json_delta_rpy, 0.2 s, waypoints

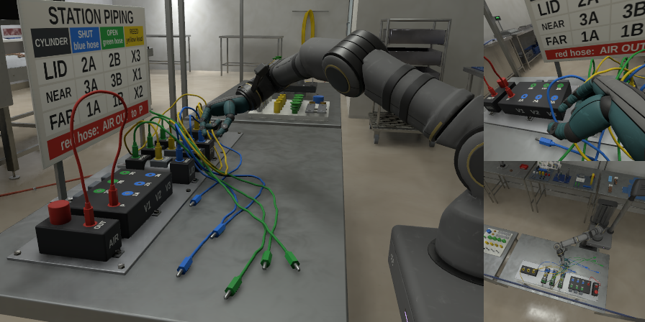R 536 -248 131, 4 82 -58, 99 -9 -5, 11, tips 13 22 104, 13 56 105, 5 37 63. Base. Camera 298 604 357, 19 -93 -31, -98 -20 0

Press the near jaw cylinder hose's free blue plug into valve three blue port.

{"arm": {"position": {"x": 10.7, "y": -0.7, "z": -53.4}, "rotation": {"roll": -0.2, "pitch": 0.0, "yaw": -0.2}, "thumb": {"thumb_x": 0.5, "thumb_y": -0.6, "thumb_z": -0.1}, "index": {"index_x": -0.1, "index_y": 0.1, "index_z": 0.0}, "middle": {"middle_x": -0.1, "middle_y": 0.0, "middle_z": -0.1}}, "base": {"forward": 0.0, "left": 0.2, "turn_left": 0.0}}
